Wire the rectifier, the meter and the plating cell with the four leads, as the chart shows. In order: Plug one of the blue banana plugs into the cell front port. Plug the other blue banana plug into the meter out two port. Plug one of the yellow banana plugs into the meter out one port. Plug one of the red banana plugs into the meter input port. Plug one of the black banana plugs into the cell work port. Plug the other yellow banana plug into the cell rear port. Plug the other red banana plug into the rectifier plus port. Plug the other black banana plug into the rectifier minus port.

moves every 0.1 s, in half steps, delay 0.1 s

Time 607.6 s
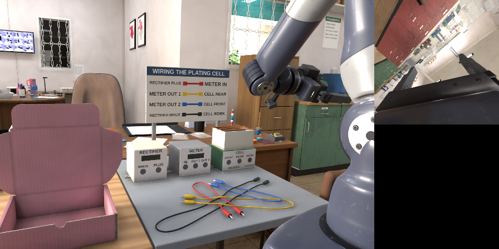C511 R598510431594509533474457586110e568436369

hold
B503502494
B510507480
B519512463
B526517449
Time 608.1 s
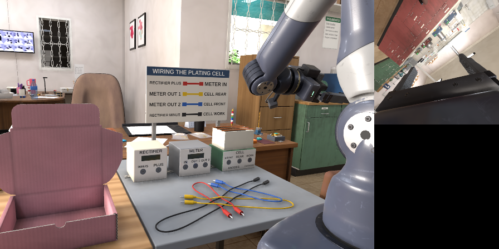C511 R599510431595509529477457587110e567436370

R498500502 B530519441
B530519441
B526516450
B518511464
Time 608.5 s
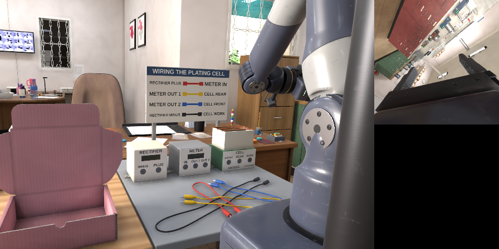C511 R601510434599509515490457590110e559436379

B509506481
hold
hold
hold
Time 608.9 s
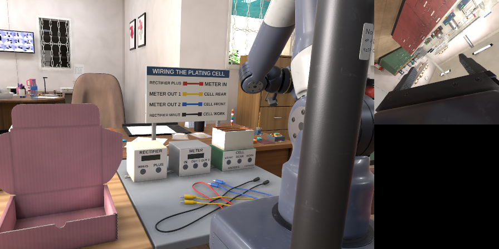C511 R602510435599509508497457590110e556436383

hold
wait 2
R498500502500500504460
R493502509503500510460
R485502517505498518460
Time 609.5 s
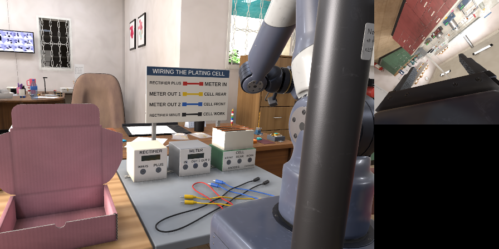C511 R602510435599510508497457590106e557436382

R478504524506498528460
R470504530508498533460
R468506532508498535460
R468506532509498537461
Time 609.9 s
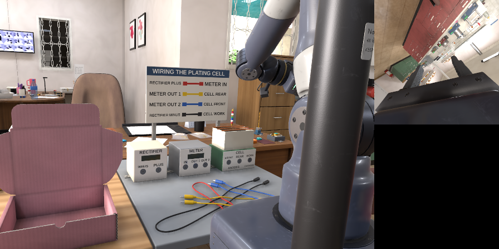C511 R598510439596525510503453588075e558435377

R468504532509498537500
R468504532508498535500
R466504532508498535500
R466504532510498535500
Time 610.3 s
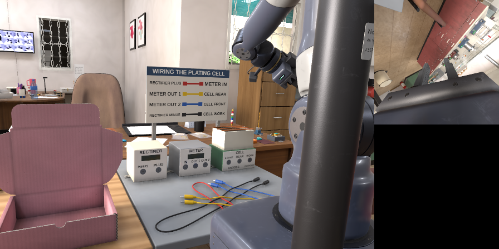C511 R589511447584552514517450585034e559434372

R466502532511498537500
R464502533509498537500
R464502533508498535500
R464502533508496535500
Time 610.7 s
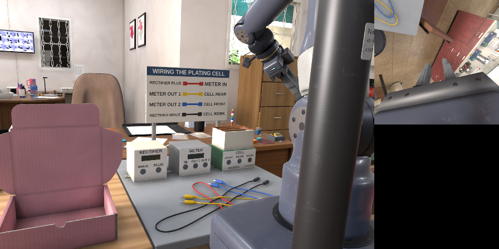C511 R582512453569570519528450582031e560433369

R464502533509496537500
R464502533509498537500
R464500533508498535500
R462500533508498535500
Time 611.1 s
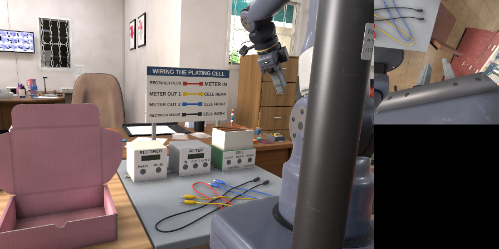C511 R573512461544586526540455580031e561433369

R462498533511498537500
R462498533511498537500
R464498533508498535500
R462498533508498535500
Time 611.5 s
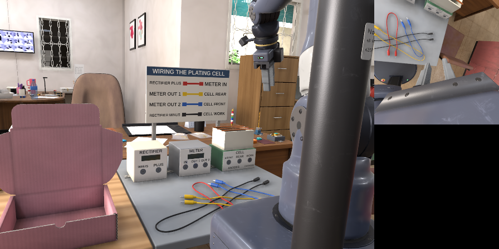C511 R564512469519593532550462578031e562434370

R462496533509498537500
R462496533509498537500
R462494535511498537500
R462494533510498535500
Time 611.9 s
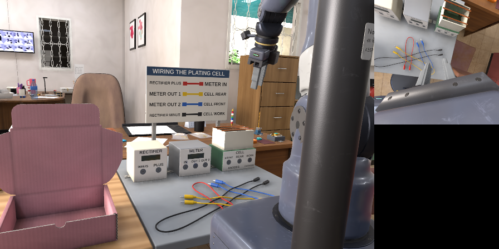C511 R556511476493592538558473577031e562434373

R462494531509498537500
R462492533509496537500
R462492533509498537500
R462492531508498535500
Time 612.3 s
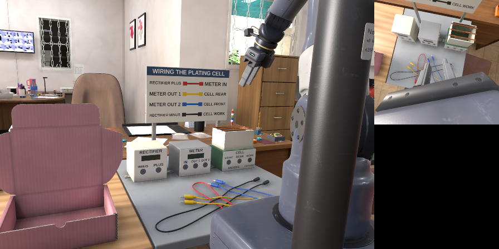C511 R548510483468584544563484576031e563435378

R464492531510498535500
R470492528508498532500
R475492522506498526500
R483494513505500518500
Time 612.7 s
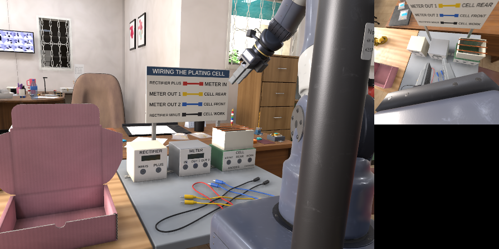C511 R541508489449572547564495577031e565436384

R490496507503500512500
R496498502
hold
hold
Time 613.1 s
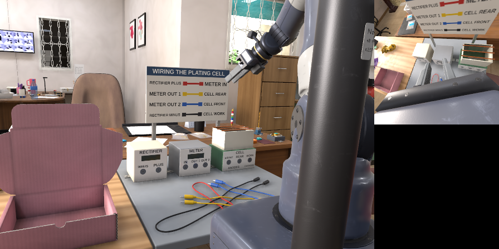C511 R537507492441564549564500577031e565437387

hold
hold
hold
R502498498
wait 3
R500500498
R500506498e500508500
R500514500e500516500
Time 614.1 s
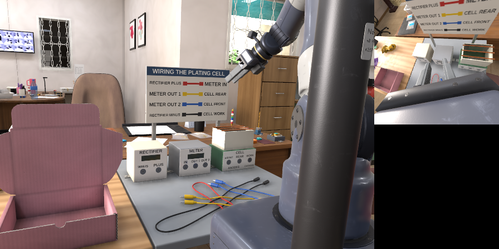C511 R537507492441564549564500577031e565437386

R500524500e500526500
R500530500e500532500
R502538498e500538500
R502544498e500540502
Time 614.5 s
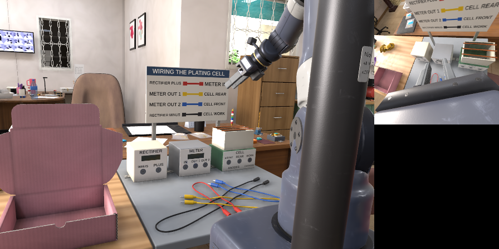C511 R537514492441564549564500577031e565442386

R500548500e500540504
R500548500e500542504
R500542498e500542500
R502538498e500542498
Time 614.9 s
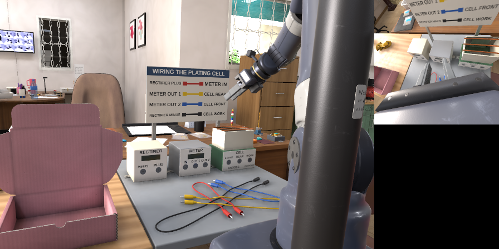C511 R537524492441564549564500577031e565451387

R500538500e500540498
R500540500e500540500
R500542498e500540500
R502538498e500540500
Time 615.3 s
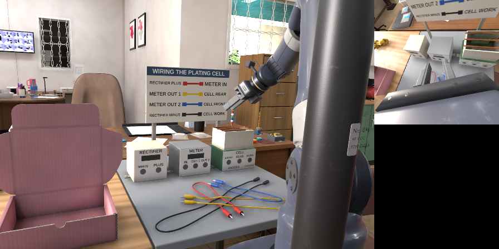C511 R537533492441564549564500577031e565460387

R502536500e500540498
R500540500e500540500
R500542500e500540500
R500538498e500540498
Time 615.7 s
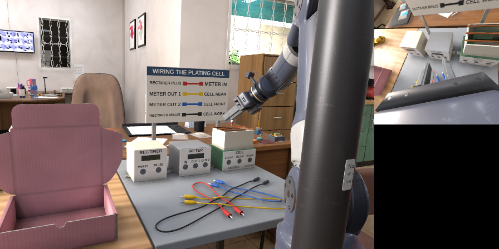C511 R537541492441564549564500577031e565469387

R500540498e500542498
R500538500e500542498
R500540500e500542500
R502542498e500540500
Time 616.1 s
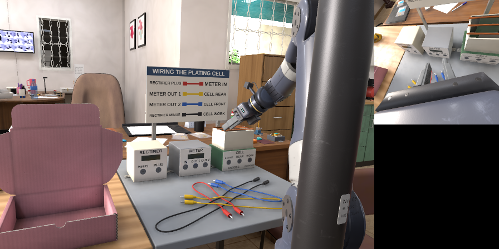C511 R537551492441564549564500577031e565478387

R502540498e500540500
R500540500e500540500
R500540500e500540500
R500540500e500540500
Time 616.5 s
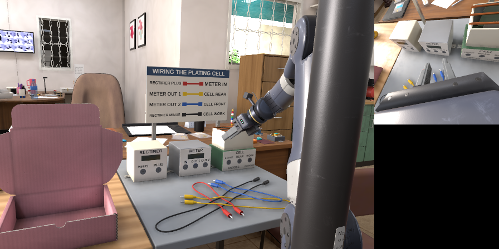C511 R537560492441564549564500577031e565487387

R502538500e500540498
R500538498e500540498
R500538498e500540498
R500538500e500542498
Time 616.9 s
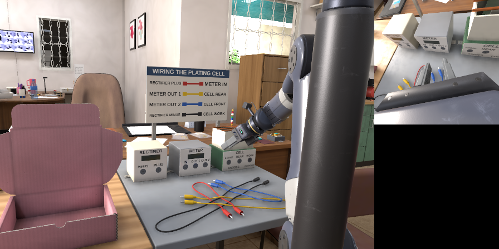C511 R537569492441564549564500577031e565496387

R502542500e500542500
R500542500e500542500
R500536500e500540498
R500530498e500540494
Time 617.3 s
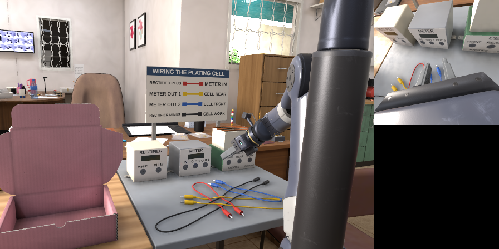C511 R537577492441564549564500577031e565505387

R502520498e500530494
R502512500e500518498
R500504500
hold
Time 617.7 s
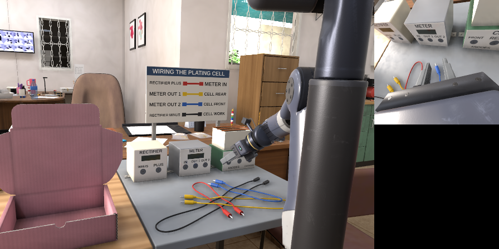C511 R537581492441564549564500577031e565511386

hold
hold
R490526497502500498500
R480552495
R480566495
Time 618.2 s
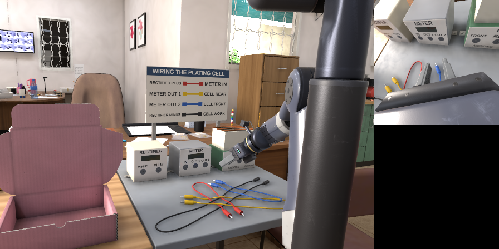C511 R536585492441564549564499577031e565512387

R486568497502500500500
R494558496
R500544498500500498500
R502526498
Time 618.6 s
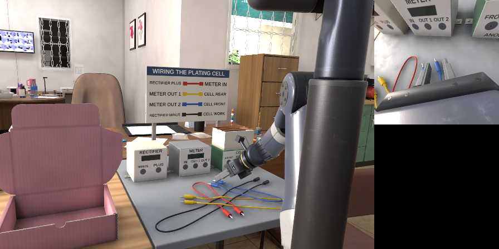C511 R533599491441564550564498577031e564514392

R500510498500500500500
R500502500
hold
R500500500500500500469
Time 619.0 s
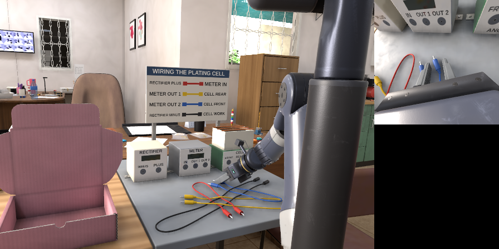C511 R533601491442564549564498577031e564514394

hold
hold
hold
hold
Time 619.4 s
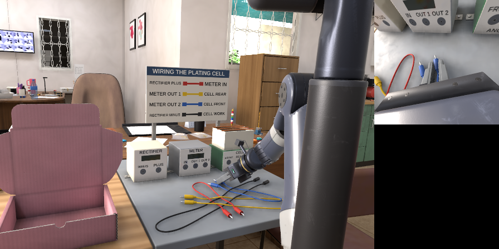C511 R533601491442564550564498577013e564514394

hold
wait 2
R500490500
R502476500
R506458504500504500500
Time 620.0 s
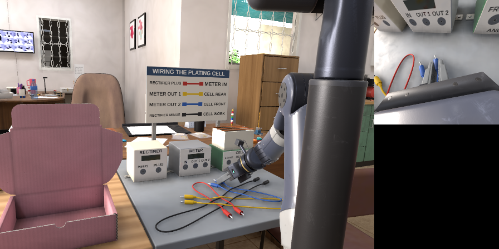C511 R533601491442564549564498577011e564514394

R513446511500508500500
R526448526500518500500
R539464541500528502500
R550486553500534502500
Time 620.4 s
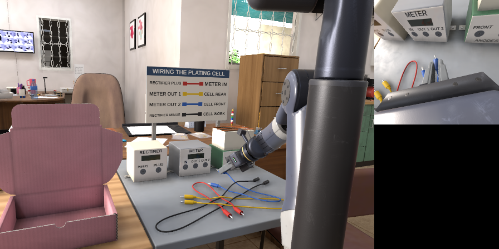C511 R535592493444565552567498574011e564512389

R556506558500536500500
R552516559502534500500
R544516555502530500500
R529514542500522500500
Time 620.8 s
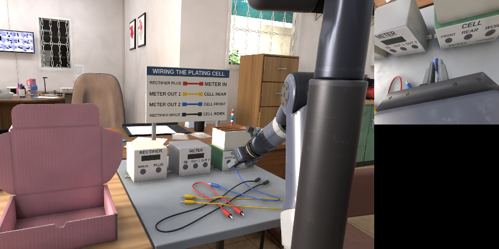C511 R546590505458564564583499555011e565514394

R516508533502516500500
R504504522
R497500516500502500500
R495500512
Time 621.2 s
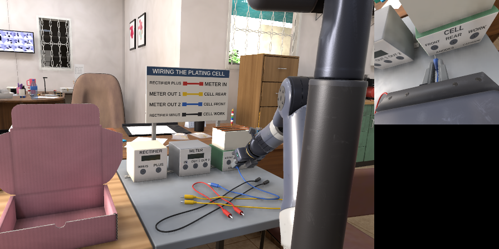C511 R551593514468564570591499543011e565516399

R496498506
R498498502
hold
hold
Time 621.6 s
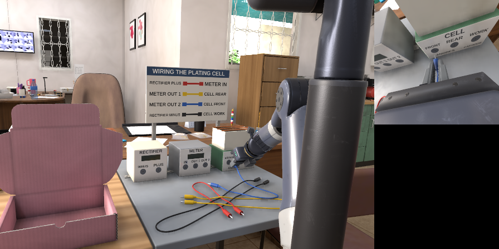C511 R550593516468564570591499542011e565517400

hold
hold
hold
R500498504498500496500
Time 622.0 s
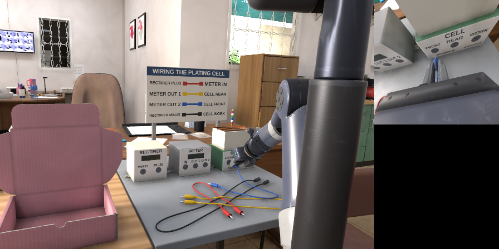C511 R550593516468564570591499542011e565517400

R501498510498500494500
R499498512
R497498510
R495500510
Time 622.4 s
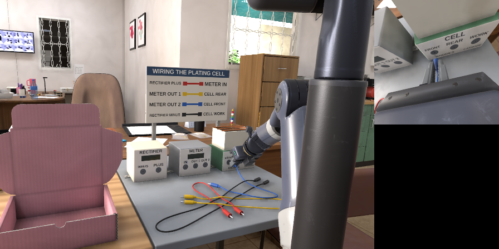C511 R550593518469565569591498542011e565518402

R495498508
R495498508
R497500508
R495498510
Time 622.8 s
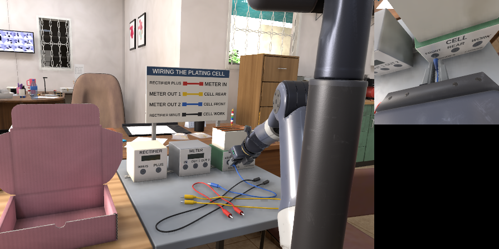C511 R549593520469566569591498542011e564519403

R493498515
R493498517
R493498517
R491500519
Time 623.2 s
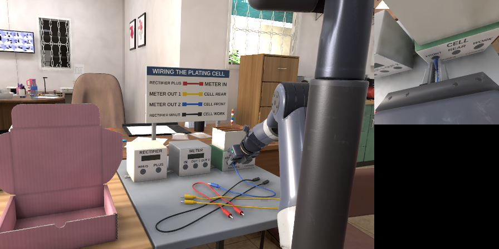C511 R548593521470566569591498542011e564519405

R491500519
hold
hold
hold
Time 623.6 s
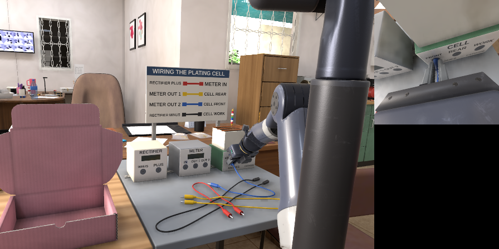C511 R548593523470567568591498542012e564520406

R497498508
R498498504
R500498500
R502498498
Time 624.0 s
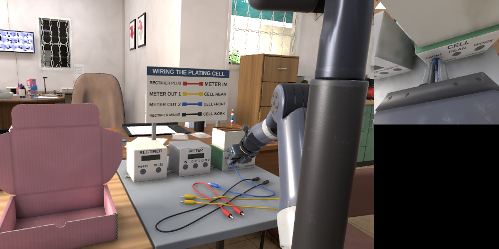C511 R548593523470566569591498542012e564520406

R502498496
hold
hold
R500498496500500500510
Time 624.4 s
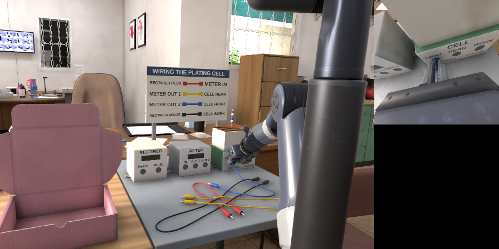C511 R548593523469565569591498542012e564520405

hold
hold
hold
hold
